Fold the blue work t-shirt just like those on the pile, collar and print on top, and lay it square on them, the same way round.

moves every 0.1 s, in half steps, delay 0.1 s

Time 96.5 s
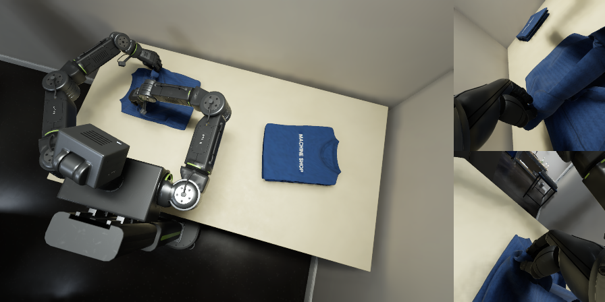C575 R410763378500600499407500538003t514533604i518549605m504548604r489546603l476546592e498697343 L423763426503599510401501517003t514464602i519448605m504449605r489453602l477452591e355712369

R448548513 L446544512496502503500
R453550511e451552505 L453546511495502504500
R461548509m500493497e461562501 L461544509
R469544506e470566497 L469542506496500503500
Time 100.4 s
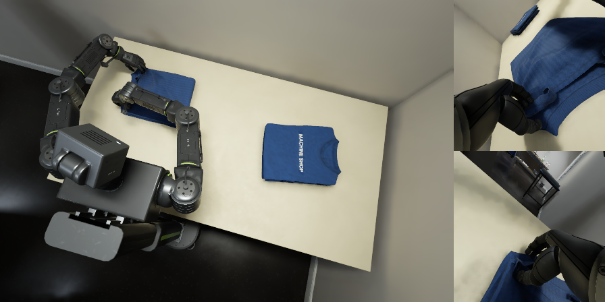C575 R385780385500600500407500538033t512517605i518562605m503562606r489562602l476564592e471725341 L397779433502600505402501518033t512483605i518438605m503438605r489438602l477436592e356718368

R481490506 L480490503l500498500
R487482502t500498500i500502500m500502499r500502500l500503500 L487482500i500498500m500498500r500498500l500498500
R496472500t500497500i500503500m500503499r500503500l501503500 L492472498t501503500i500497500m500497500r500497500l500497500
R499464497i500502500m500502500 L498466495i500498500m500498500
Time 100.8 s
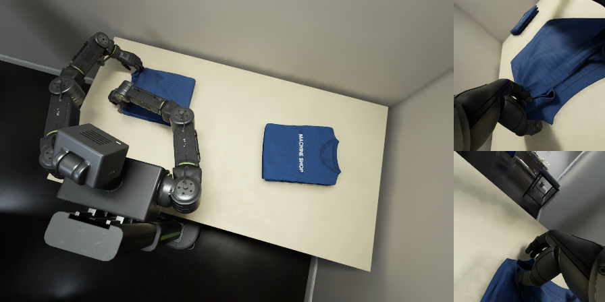C575 R381779386500600500407500538037t513515605i518564605m503564606r489564602l476566592e467725341 L393778434501600505402501518037t512486605i518436605m503436605r489436602l477434592e357718368

R505460496t500495500i500505500m500505500r500505500l500505499 L506460494t500505500i500495500m500495500r500495500l500496500
R512458495t500498500i500502500m500502500r500502500l500502500 L514458492t500502500i500498500m500498500r500498500l500498500
R520458493t500494500i500506500m500506500r500506500l500505500 L521460491t500506500i500494500m500494500r500494500l501496500
R528460490t500498500i500502500m500502500r500502500l500501500 L526462489t500502500i500498500m500498500r500498500l500498500
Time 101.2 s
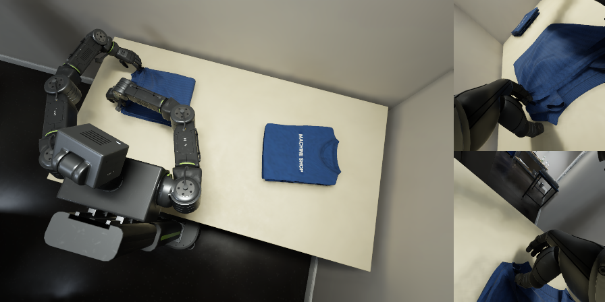C575 R382774386500600500407500538045t513511605i518568605m503568605r489569602l477571592e468722342 L393773434501600505402500518045t513490605i518432605m503432605r489431602l477430592e354716368

R532466488t500493500i500506500m500506500r500506500l501503500 L530468487t500506500i500494500m500494500r500494500l500494500
R534472489t500498500i500502500m500502500r500502500l500502500 L530474487t500502500i500498500m500498500r500498500l500497500
R529478488t500494500i500505500m500505500r500505500l500506499 L530480487t500505500i500495500m500495500r500495500l500497500
R525482488 L526484489t500504500l500497499
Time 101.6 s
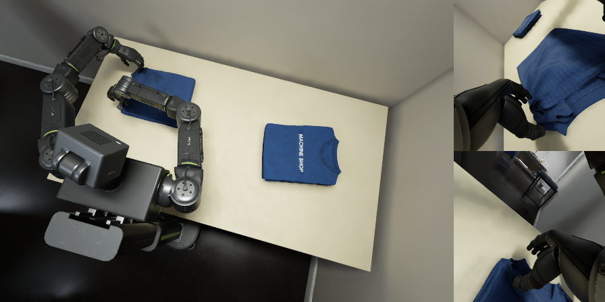C575 R386768385500600500407500538055t512506605i518573605m503573605r489574602l477575592e474720343 L398768433501600505402500518055t512494605i518427606m503427605r489426602l477424591e352713368

R518488492t500497500 L518490492l500498499
Re508492502 L510494494
hold
hold
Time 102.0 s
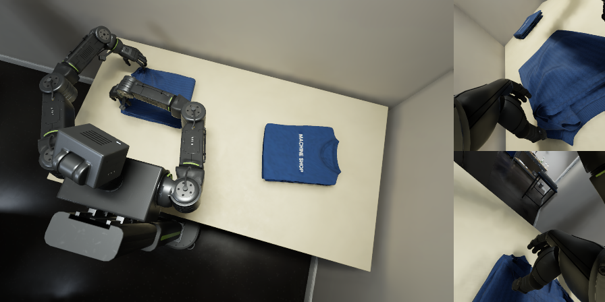C575 R389766384500600500407500538061t512502605i518576605m503576605r489577602l477578590e478719343 L401766432501600505402500518062t512498605i518424606m503424605r489423602l477424591e352713368

hold
hold
R502502496 L502500496
R502506496 L502506496500502500500t500501500
R502516496 L504514497498502499500t500495500i500502500m500502500
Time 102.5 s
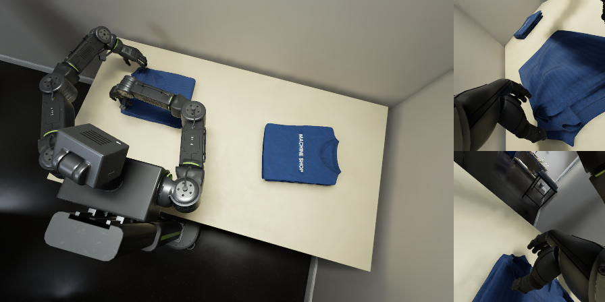C575 R389766384500600500407500538061t512502605i518576605m503576605r489577602l477578590e478718343 L401766432501600505402500518062t512498605i518424606m503424605r489423602l477425592e352713368

R502524496501500498500r500499500l500499500 L504522497t500499500i500501500m500501500r500501500
R502532496499500497500t500501500i500499500 L506532497499502497500t500491500i500504500m500503500
R501538498m500499500l500499501 L506538497499502497500t500501500i499500500m500501500l499498499
R502544496499498497500t500507500i500497500m500498500 L506544497499502497500i500499500m500500499
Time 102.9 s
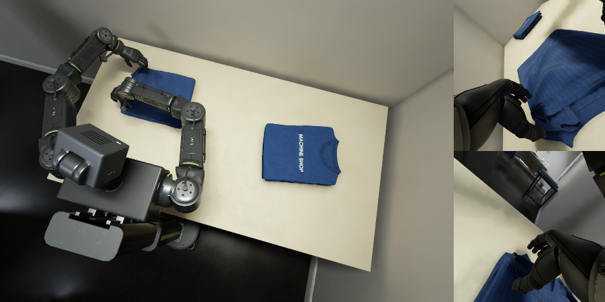C575 R389770384501600500407501538061t512502605i518576605m503576605r489576602l477577590e478720343 L401770432502600504402501519057t513495605i518425606m503425605r489424602l477425592e354715368

R502548496499498497500t500501500i500499500 L506546497497502496500t500503500i500499500m500499500r500501500
R502548496500498496500t500507500i500496500m500497500 L506548497l500498499
R502546496500498496500t500498500i499500500m500499500r500499500l500499500 L506546497499502497500m500500501
R502542496i500501500 L506542497499502497500t500494500i500503500m500502500
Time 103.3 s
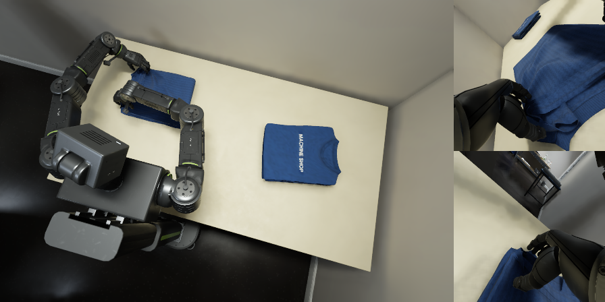C575 R389777383502600499407503537055t512506605i518574605m503574605r489576602l477577591e476724342 L402777432504600503402504520058t512496605i518425606m503425605r489425602l477426592e359719368

R502534496499500497500m500501500 L506534497t500500499i500501500m500501500
R502526496l500499501 L505524496498502499500t500492500i500504500m500503500r500506500l499502500
R502518496 L503518495t501484498i500509499m500506499r500508500l499504500
Lt501486499l499504499
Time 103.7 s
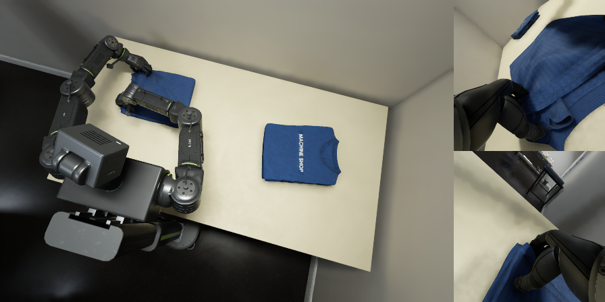C575 R389784383504600498407505537057t512505605i518575605m503574605r489575602l477576591e474727341 L403783432506600502402506521051t513491605i518428605m503427605r489428602l478429593e367722369

Rl500501500 Lt500492499m500506500r500507500l499504499
Lt500499500i500506500m500506500r500507500l500505498
Rt501504500i500497500m501498500r500495500l500497500 Lt500501500i500504500r500505500l500503499
Rt501518499i500491500m501495500r500494500l500494500 Lt500505501i500501501m500501501r500498500l500497500
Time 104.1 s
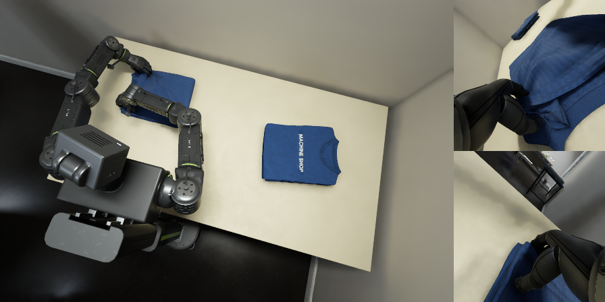C575 R389784383504600499407505537057t512505605i518575605m503574605r489575602l477576591e473727341 L404784432507600502403506521037t513481604i518432605m503431604r489435602l477435592e369722369

Rt502530495i499484499m500491500 L499508497t500510501i500497501m500497501r500492500l500493500
Rt503533493i499484498m500490499r500496500l500496499 Lt499510501i500495501m500496501r500491500l500492500
Rt502521495i500488498m500490499r500492500l500494500 Lt500509500i500495500
Rt501506499m500492500r500489500l500490500 Lt500507500i500495500m501497501
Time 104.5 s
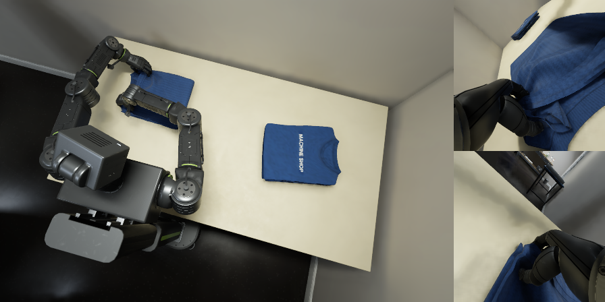C575 R390784383505600499407505537025t513526602i517561605m503567604r489569602l477569592e473727341 L403784432507600502403506521046t513489605i517431606m503430605r489430603l477430592e369722369

Rt500498501i500497500r500490500l500490500 Lt500505499m501497501l500498500
Rt500497502r500493500 Lt500501499i500496499
Rt500496501i500500501m500498500r500497500l500498500 Lt500495500i500502500m500501501r500504500l500504500
R504506497t500490503i500505501m500503501r500504500l500505501 L503506495t501481499i500510499m500505500r500507500l500507500
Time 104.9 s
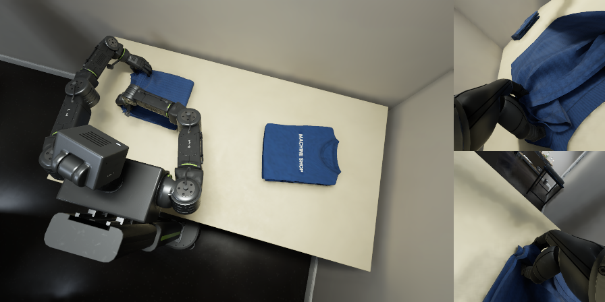C575 R389784383504600499407504537018t513529602i517558604m503561605r489558602l477558592e473727341 L403784432507600502403506521054t513495604i518429605m504428605r489428602l477426592e369722369

Rt500483503i501510501m500508501r500511500l500509500 Lt502469494i500517498m500509499r500507500l500507500
R505506498t500482502i500510500m500509500r501512500l500512500 Li500516498m500509499r500506500l500505500
Rt500482501i500507500m500508500 Lt501488497m500508500r500508500l500507500
Rt500483500m500506500 Lt499502502i500506500m500506501r500509500l500508500
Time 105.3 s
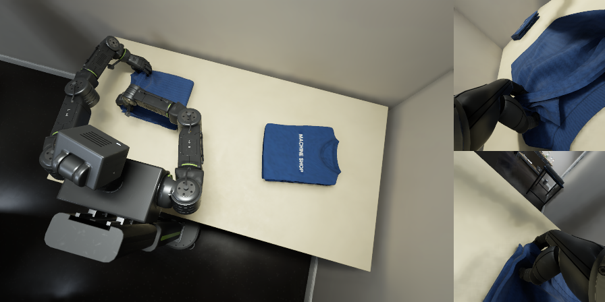C575 R390784383504600499407504537034t513520604i518566606m503566605r489566603l477567592e474727341 L404784432507600502403506522018t514469600i518440604m503436603r489435602l477434592e369722369

Rt500486500m500505501 Lt499507503r500508500l500508500
Rt500489500 Lt499506503i500502501m500503501r500506500l500506500
Rt501500501i500499500m500502501r500498500l500499500 Lt499505502i500501501m500502501r500502500l500502500
Rt501518498i500493499m500497500r500495500l500495500 L499508497t499509502i500495501m500497501r500495500l500495500
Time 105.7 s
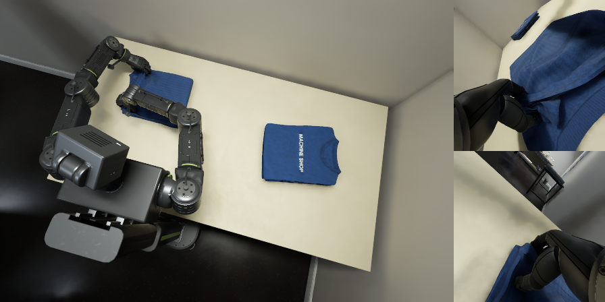C575 R390784383505600499407505537051t512506604i517570605m503570605r490570603l477571592e474727341 L404784432507600502403506522017t513472603i518444604m503441604r489445603l477443592e369722369

R504506497t502531494i500486498m500493499 Lt500513501i500490501m500493501r500489500l500489500
Rt503536490i500484497m500491498 Lt500513501i500489501m500492501r500489500l500488500
Rt502524493m500491499r500495500l500495500 Lt500509500i500488500m500492501r500491499
Rt501507499i500495499m500494500r500492500l500493500 Li500488500m500493501
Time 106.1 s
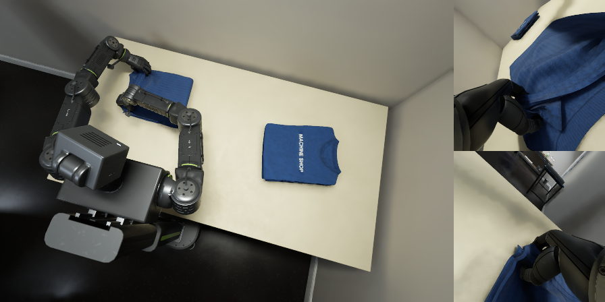C575 R390784383505600499407505537019t513530601i517558604m504564604r490565603l477566592e474727341 L404784432507600502402506521033t513484605i518440605m503437604r489436603l477434592e369722369

Rt500499502i500497500m500496501l500493500 Li500489500m500494501r500498500
Rt500497503r500494500l500494500 Li500491500
Rt500496502i500498501 Lt500498500i500498501m500500502r500502500l500501500
Rt500493502i500500501m500500501r499500500l500501500 L503506495t501490499i500504500m500501501r500505500l500505500
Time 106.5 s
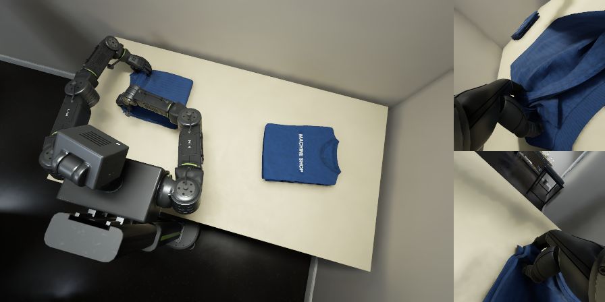C575 R390784383504600499407504537015t513532601i517558604m504560604r490558603l476559592e474727341 L403784432507600502402506521044t513488604i517432605m503432604r489432602l477431592e369722369

Rt500487503i500504501m500503501r499505500l500506500 Lt501478496i500511499m500505500
Rt500484502i500507500m500505500r500508499l500510500 Lt503469491i500516498m500508499r500504500
Rt500484502i500507500m500505500r500507499 Lt501480494i500513498r500504500l500503500
Rt500484502i500504500m500505501 Lt500495499i500507499r500506500l500505500
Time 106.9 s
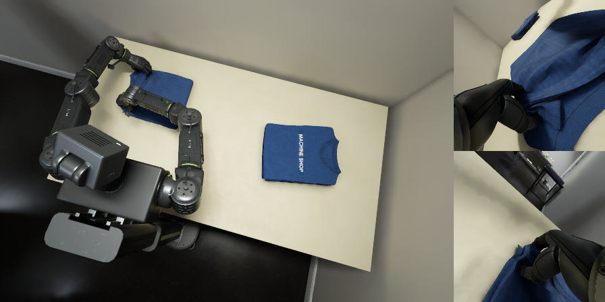C575 R390784383504600499407504537024t513525603i517561605m504562605r489561603l476563592e474727341 L404784432507600502403506522018t514469601i517440604m503437604r489437602l477436592e369722369

Rt500486501m500504501r500502500 Lt499506503i500504500m500503501r500506500l500506500
Rt500488501 Lt499508503i500502500m500502501r500505500l500505500
Rt500493501i500498500m500500501r500498500l500498499 Lt499506502
Rt501507500i500496500m500499500r500495500l500497499 Lt499507502i500499500m500500501r500499500l501500500
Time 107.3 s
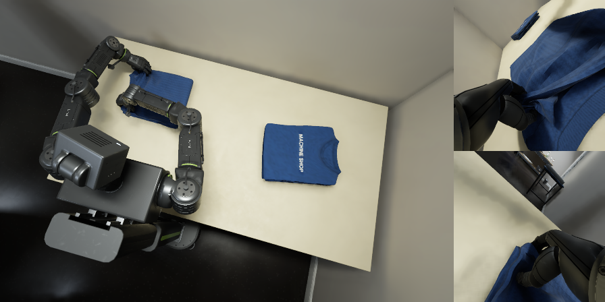C575 R390784383505600499407505537040t512513604i517565605m504565605r489566602l476567592e474727341 L404784432507600502403506522013t514467601i517443604m503441604r489443602l476442592e369722369

Rt502522496i500490498m500496499r500494500l500495500 Lt499511502i500496501m500498501r500495500l500495500
R505508498t503532491i500486497m500493498 Lt500513502i500494501m500496501r500493500l500493500
Ri500488497m500492498r500497500l500496500 L500508496t500511501i500494501r500494500l500494500
Rt501512497i500494499m500495500r500496500l501495500 Li500493501m500496502
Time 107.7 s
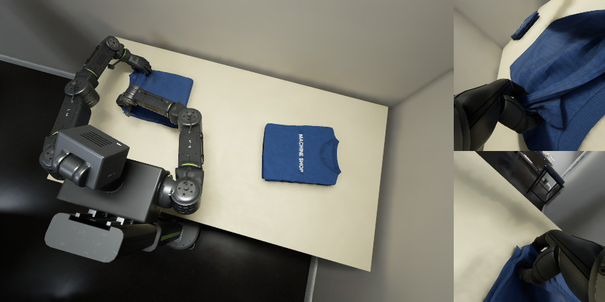C575 R390784383505600499407505537019t513527602i517556604m504561604r489560602l476563592e474727341 L404784432507600502403506522025t513478604i517442604m503439604r489440602l477438592e369722369

R501504498t500502500i500496499r500495500l501495500 Li500493501
Rt500499501i500498500l500495500
Rt500498501r500496500 Lt500498500i500497501m500500501r500502500l500501500
Rt500496501i500499500m500500501r500499500l499500500 Lt501489498i500503500m500501500r500506500l500506500
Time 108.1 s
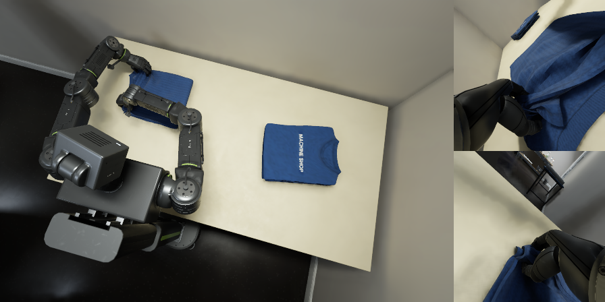C575 R390784383504600499407505537013t513531602i518556604m504558604r489556602l477556592e474727341 L404784432507600502402506521033t513485604i517439605m503438604r489437602l477435592e368722369

Rt500491503i500502501m500502501r500504500l500505500 Lt502477494i500509498m500504499
Rt500488503i500505501m500503501r500506500l500507500 Lt503470490i500514497m501507499
Rt500487503m500504501r500506500l501506500 Lt501481494i500511498r500503500l500503499
R504506497t500487502i500503500r500503500 L497506496t500496500i500506500m500503501r500504500l500504500
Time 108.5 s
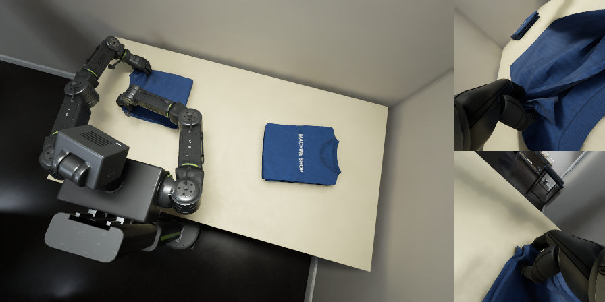C575 R390784383504600499407504537020t513526603i518559605m504559605r489559602l476561592e474727341 L405784432507600502403506522006t514463599i517446604m504443603r489443602l477441592e369722369

Rt500487501m500503500 Lt500504503i500505500m500503501r500505500l500504500
Rt500488501 Lt500505503i500504500r500505500l500504500
Rt500495501i500498500m500499500r500498500l500498500 Lt500504502
Rt501510499i500494499m500497500r500494500l500494500 Lt500504501i500501500m500501501r501500500l501500500
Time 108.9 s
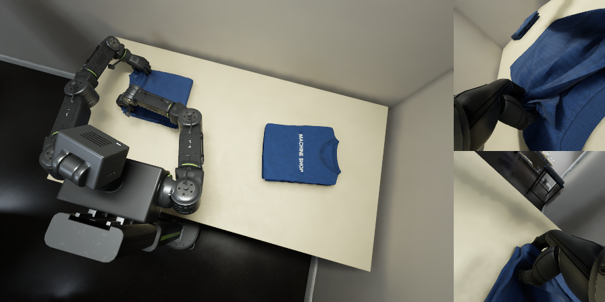C575 R390784383504600499407505537031t512518604i518561605m504561605r489561602l477563592e474727341 L405784432507600502403506522010t514468603i518447605m504444604r489448602l477446592e369722369

Rt502523494i500489498m500494499 Lt499508501i500497500m500498501r500495500l500495500
R504506500t504533487i499485495m500492497 L497508496t499510501i500494500m500497501r500493500l500493500
Rt503524491i499489497m500493498r500497500l500497500 Lt499509501i500494501m500497501r500494500l500494500
Rt501510497i500494499m500496500r500497500l500497500 Li500494501m500497501
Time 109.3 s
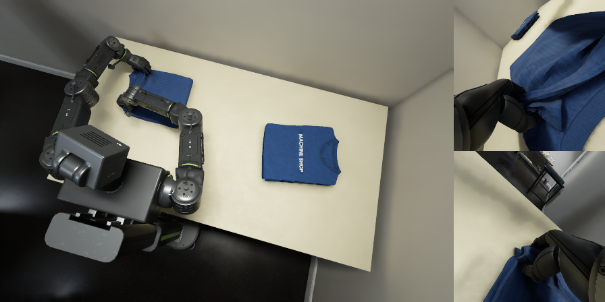C575 R390784383505600499407505537008t513534601i517554604m504556603r489556602l477558592e474727341 L404784432506600502403506521020t513476604i518445604m504443604r489443602l477441592e369722369

Rt501504500i500496500m500498501l500497500 Li500494502m500497502
Rt501502500r500497500 Lt500499500i500498501m500500501r500502500l500502500
Rt501500500i500498499m500499500r500499500 Lt501489498i500502500r500505500l500505500
R504506497t500494501i501500500m500501500r500502500l500502500 L503508495t502477493i500508498m500504499
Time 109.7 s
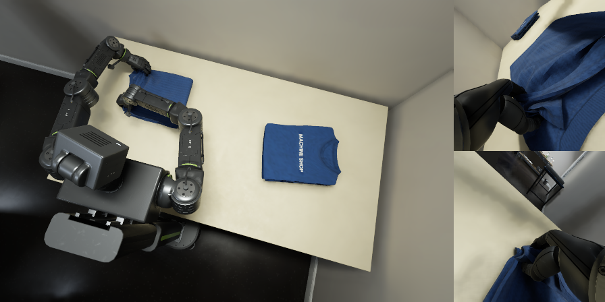C575 R390784383504600499407504536010t513532602i517554605m504555605r489554603l477554592e474727341 L404784432507600502403506521023t512479604i517444605m504442604r490442602l477440592e368722369

Rt500491502i500502500r500503499l500504500 Lt504470487i500514495m500507498
Rt500493503i500499501m500499501r500501499l500502500 Lt503477490r500503500l500503500
Rt501503500i499497499m500499500r500496500l500497500 Li499512496m500506499
R505506498t502515495i499491497m500496499 Li499512496m500506499r500503500l500503500
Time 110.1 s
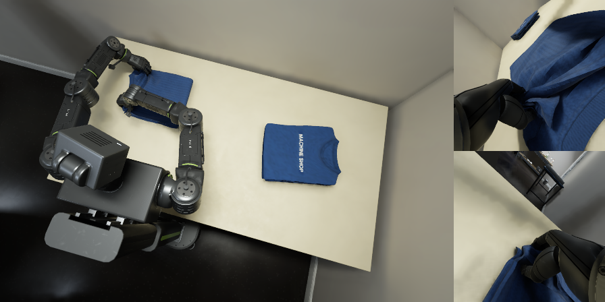C575 R390784383504600499407504537014t512529603i518556605m504555605r489555602l477557592e475727341 L405784432507600502403506521003t513462600i518448604m503445603r490447602l477445592e368722369

Rt503522491i499487496m500493498r500495500l500495500 Lt503486494i499512497
Rt503521491i500488496 Lt503486493m500506499r500503500l500502500
Rt504522489i500486495m500493497 Lt503483491i500514495m500507498l500502500
Rt504523488i500485495m500493497 L499508497t504482490i500515495m500508498r500503499l500502500
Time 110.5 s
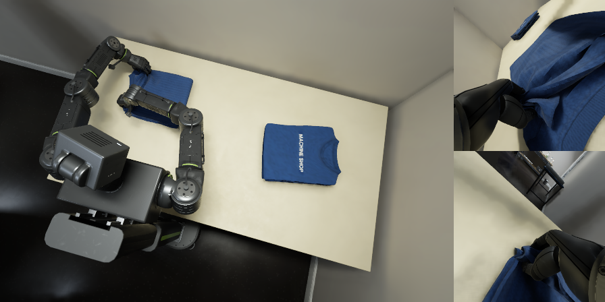C575 R391784383504600499407504536007t512533602i517553605m503553605r489552602l477552592e475727341 L405784432506600502403506522003t512463601i517448604m503446604r489448603l477448592e368722369

R503506499t504523488m500492497r501497500l500499500 L500508496t504481490
Ll500501500
Ri499484494l500498500 Lt503480489i499515494m501508498r500503500l500501500
R504506497t504524487m501492497r500497499 L500508496i499516494l500501500
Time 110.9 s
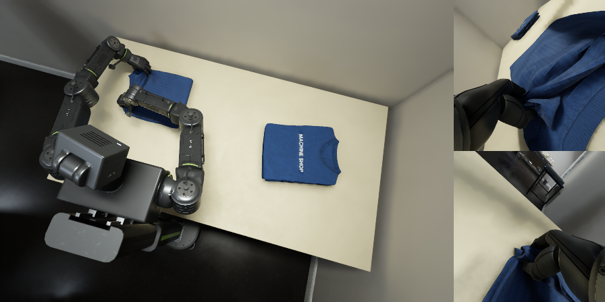C575 R391784383504600499407504536006t513534602i518553605m503552604r490551603l477551592e475727341 L405783432506600502403506521003t513463601i518449605m503447604r489450602l477450592e368722369

R505506498 Lt503479489
Lm500508497l500501500
hold
Rm500492497 Lm500508497
Lt503478488
hold
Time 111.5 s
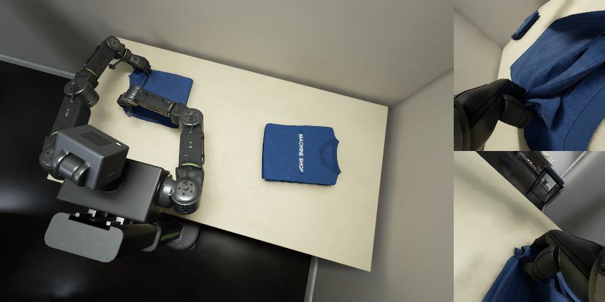C575 R391784383504600499407504536006t513534602i517553605m503552604r489550603l476550592e475727341 L405783432506600502402506521002t513463601i519449605m504448604r489451603l477451592e368722369

Rr500497499
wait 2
L501504498502500501500r500502499
L502500501502498501500t503479489
L504496505t502485493i498512496m500506498r500500499l500499500
L504492505502496501500t500501500i498503499m499502500r500496500l500495500
L503494504503496499500t499512503i499497500m499498501r500493500l500493500
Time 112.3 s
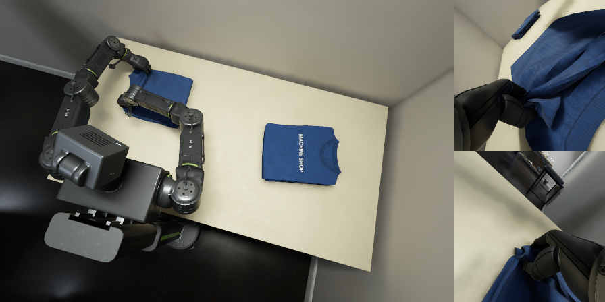C575 R391784383504600499407504536006t513534602i517553605m503552604r489550603l476550592e475727341 L406783432507600502402506521003t513463602i518449605m504448605r489452602l477451592e368722369

L499494502504496500500t500512503r500495500
L496496500t500515502i500492500m500494500r500494500l500493500
L495496497503496499500t500507501i500495501m500497501r500498500l500498500
L493498496503496499500t500506500i500491500m500493500r500494500l500494500e479496500
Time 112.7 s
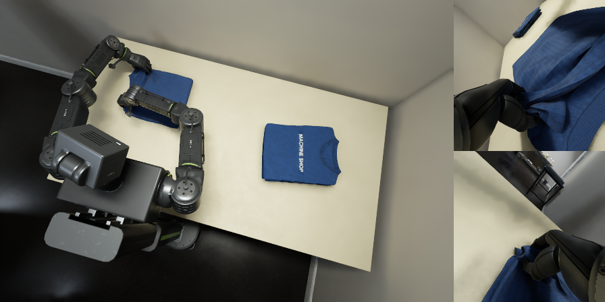C575 R391784383504600499407504536006t513534602i517553605m503552604r489550603l476550592e476727341 L405782433506600504402505519021t513478605i518444605m503444605r489444602l476442592e366722369

L493498496503496499500t500501500i500495500m500495500r500497500l500497500
L493498496503496499500t500504500i500491500m500491500r501494500l500494500
L492498498503496499500t500502500i500495500m500495500r501497500l500498500
L495498497503496499500t500505500i500492500m500493500r500494500l501495500
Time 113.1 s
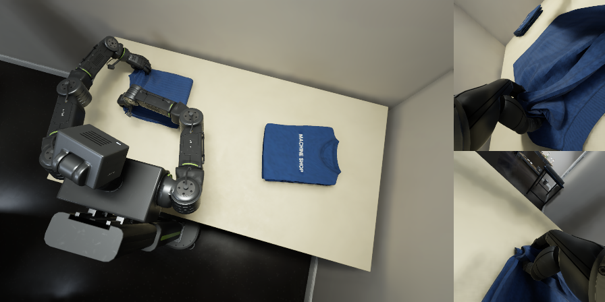C575 R391784383504600499407504536006t513534602i517553605m503552604r489550603l476550592e476727341 L404782433507600506402506517034t513482605i518435605m503436605r490438602l476437592e361721368

L492498498503496499500i500496500m500499500r500497500
L493498496503496499500t500506500i500494500m500498500r500495500l500494500
L495498497t500504500i500499500l500497500
L494498499503496499500t500505500i500499500m500497500r500495500l500495500
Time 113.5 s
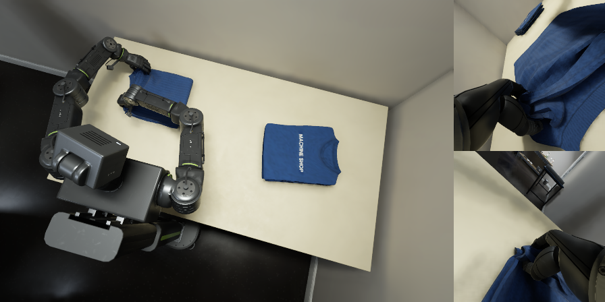C575 R391784383504600499407504536006t513534602i517553605m503552604r489550603l476550592e476727341 L403782433507599507401506515043t513487605i518430605m503433605r490434602l477432592e359721368

L494498499i500501500m500498500r500497500l500497500
L492498498503496499500t500505500i500498500m500496500r500495500l501497500
L492498498503496499500t500503500i500499500m500498500r500498500l500499500
L493498496504496497500t500505500i500496500m500495500r500495500l500497500
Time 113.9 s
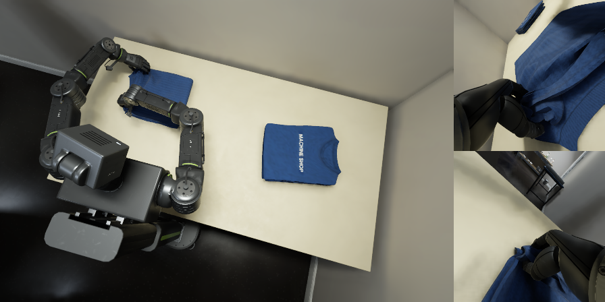C575 R391784383504600499407504536006t513534602i517553605m503552604r489550603l476550592e476727341 L402782434507599509401506513050t512492605i518429605m503430605r490429602l477428592e356721367

L495498497
L496500498501498498500l500498499
L498502499499498497500l500498499
L499506497500498496500
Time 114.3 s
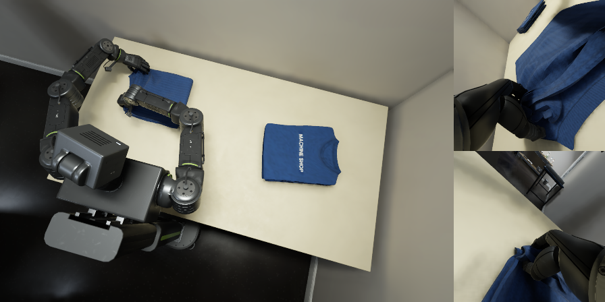C575 R391784383504600499407504536006t513534602i517553605m503552604r489550603l476550592e476727341 L401782434508599510401507512057t512495605i518426605m503426605r490425602l477425592e354721366

L499508497498500495500
L499510497499500493500
L501512498497500494500
L501510498498500495500
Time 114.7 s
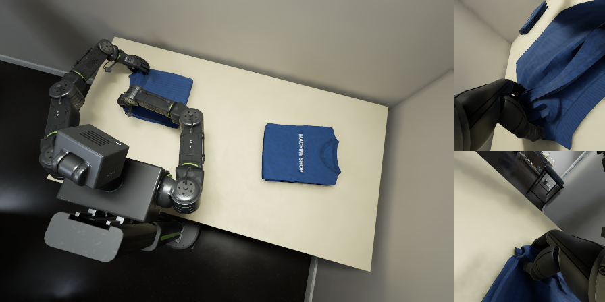C575 R391784383504600499407504536006t513534602i517553605m503552604r489550603l476550592e476727341 L400783434512599509401511511057t512496605i518426605m503426605r490425602l477424591e355723366

hold
L501508498499500497500
hold
hold
